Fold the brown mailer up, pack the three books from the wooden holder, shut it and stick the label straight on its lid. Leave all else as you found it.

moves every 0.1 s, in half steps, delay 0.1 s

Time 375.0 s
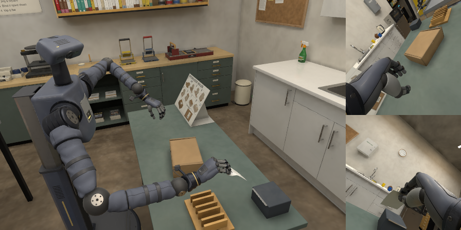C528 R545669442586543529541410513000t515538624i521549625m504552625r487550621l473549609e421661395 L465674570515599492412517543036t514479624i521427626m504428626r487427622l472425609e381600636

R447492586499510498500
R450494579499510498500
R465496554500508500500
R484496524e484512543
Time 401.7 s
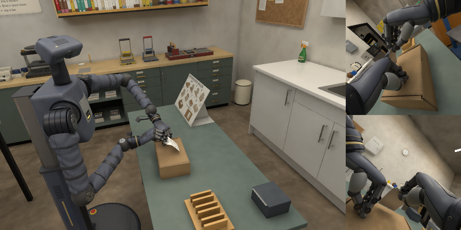C528 R479674510585550516549413509000t516540624i521551626m504552624r487547621l473549610e392687428 L476695528519594470452535581000t515452621i522448626m504452623r487449622l473447609e413625619

hold
R502512499501502495500 L500490507
R499524498502502487500 L504466514
R496530498502500487500 L524454516499494503500
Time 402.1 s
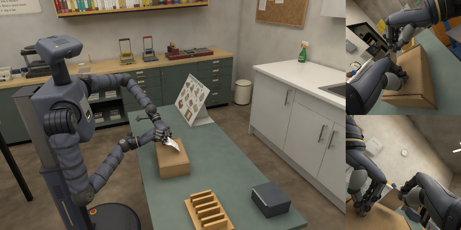C528 R479675510587548516547412508000t516540624i521551626m504552624r487547621l473549610e392687428 L476693529518594471452534581000t515452621i522448626m504451624r487449622l473447609e412625620

R492526498502498492500 L537458515500490500500
R492526498 L547468516500486500500e514472496
R495526499 L553476515500484500500e520474490
R495528499 L557478517500484500500e521480488
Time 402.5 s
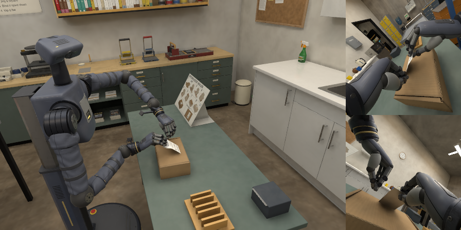C528 R478681510589543517542410508000t516540624i521551626m504552624r487547621l473549610e391686426 L484685532520594472445534577000t515452621i522448626m504451624r487449622l473447609e413620621

R495526499 L551480516500486500500
R495526499 L532486511500490500500t503484493i497515494m500505498
R496524500 Lt502493496i498509496m500502499
R497516499 Lt501501499i500505498m500499500
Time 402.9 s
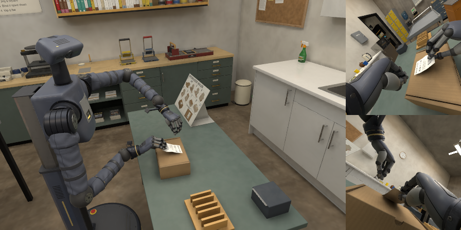C528 R477686510589543517542410508000t516540624i521551626m504552624r487547621l473549610e391686425 L493681535522594474439534572000t514453622i519447626m504451624r487449622l473447609e416616619

Lt501504500i503504499m500498501
Lt500504501i501503500
hold
R500500500 Lt500501500
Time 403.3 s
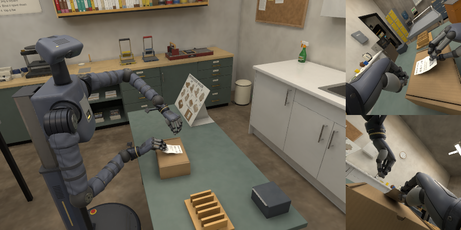C528 R476688510589543517542410508000t516540624i521551626m504552624r487547621l473549610e391686425 L493681535522594474439534572000t514457622i522449626m503450625r487449622l473447609e416616619

Lm500501500
hold
R498500501 L501500497
Rt500508498m500499500
hold
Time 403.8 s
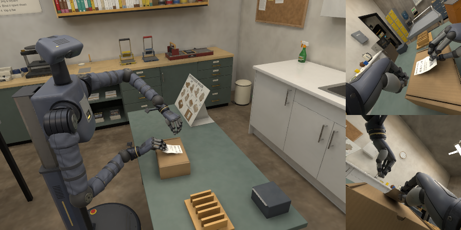C528 R476688510589543517542410508000t516540624i521551626m504552624r487547621l473549610e391686425 L493681535522594474439534571000t514459622i522450625m503450625r487449622l473447609e417616619

Lm501501499
hold
R497498499499502498500 L502506487
R496498500499504498500 L506514459
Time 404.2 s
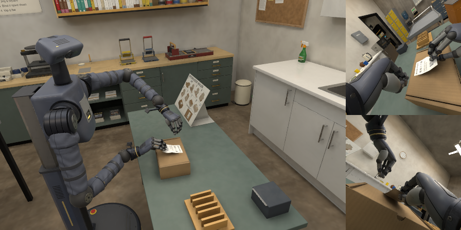C528 R476688510589543517542410508000t515540625i521551626m504553625r487547621l473549610e391686425 L493682535522594474439534571000t514459622i522450625m504451625r487449622l473447609e417616618

R496500500500504500500 L510520438
R496502500501504502500 L511520433
R498502501500504500500 L510524438
R498500501 L507534446t501498500
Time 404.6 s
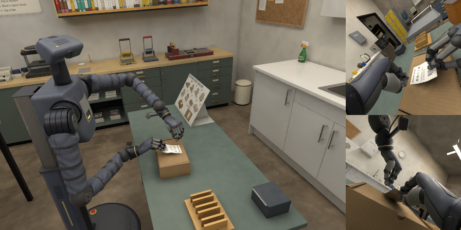C528 R475688510589543514542410506000t515540625i521551626m504553625r487547621l473549610e390686427 L495686522522594474439534572000t514459622i522450625m504450625r487449622l473447609e422622612

L505534462
L503526482
L501518497
L498518501
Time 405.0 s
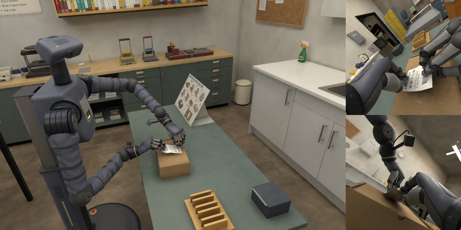C528 R475688510590542513542409506000t515540625i521551626m504553625r487547621l473549610e389687427 L496692515522594474439534571000t514459623i522450626m504450625r487449622l473447609e425631606

L500516500
L500520500t501494498i499503499m500502499
L500522500t502483493i499510496m500505497
Lt504475486i498516492m500508495
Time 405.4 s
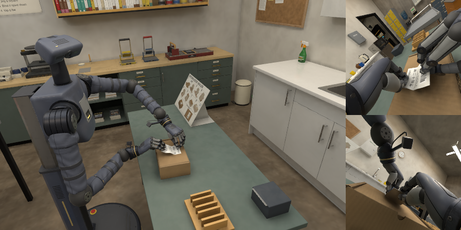C528 R475688510590542513542409507000t515540625i521551626m504553625r487547621l473549610e389686427 L496694515523594473439535571000t514456622i522449626m504450625r487449622l473447609e425632606

Lt504475487
Lt505477488i498516492
R501500502 Lm502507498
L495510503
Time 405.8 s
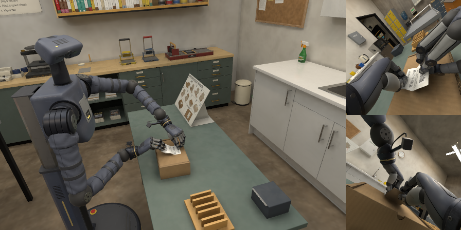C528 R475688510590542513542409506000t515540625i521551626m504553625r487547621l473549610e389687427 L496694515523594473440535571000t512453620i519448626m503451623r487449622l473447609e425633605

L484500500t506478489i500519491
R500504500 L472496496
R497510499 L464496494
R497514499 L468500494t505478488
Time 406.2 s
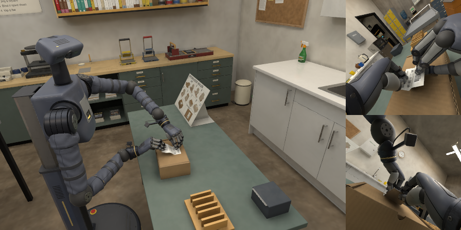C528 R475688510590542513542409506000t515540625i521552626m504553625r487547621l473549610e389687427 L492693515522594474439534572000t513452621i520449626m505450625r487449622l473447609e423634607

R498516501 L482508497
R500514500 L495514499
R503508501 L497518499t504485493i499516494m500506497r500504500l500504500
Rt501504498i500498499 L497522499t503493496i500511496m499504498
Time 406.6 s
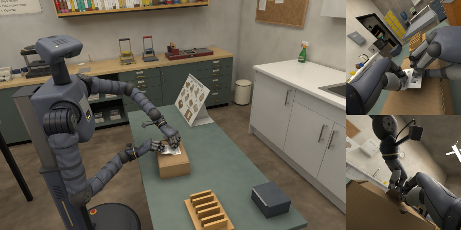C528 R474690510590542513542409506000t515540625i521552626m504552625r487547621l473549610e389686427 L489694514523594474439535571000t513452621i520448626m504450625r487449622l473447609e420638608

R505500501t499500500i500501500m500501500 L498524501t501502500i501506498m499501500
R504500500t500499500i500502500m500502500r500502500l500502500 L498528501
R505498501t500497500i500503500m500503500r500503500l500503500 L498532504t502500501
R503498501t500496500i500504500m500504500r500505500l500505500 L498534504i499503499r500496500l500496500
